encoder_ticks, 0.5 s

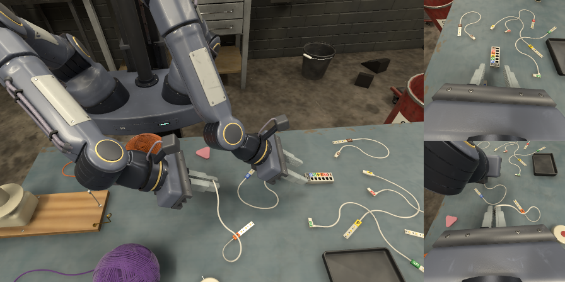R joints -20 59 8 72 35 48 84, 518 188 945, -11 79 -60, 99 13 -1, 5. L joints -34 52 -52 105 121 -41 129, 479 400 895, 10 79 -60, 99 -13 -1, 42. Torso joints 477. Camera 811 174 1395, -68 5 -73, 11 99 -4
1824,2715,2144,2865,2444,2591,3007,5,1663,2640,1462,3248,3427,1582,3513,42,477

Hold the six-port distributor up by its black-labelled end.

1824,2715,2145,2865,2444,2592,3005,0,1680,2653,1457,3244,3415,1605,3527,42,477
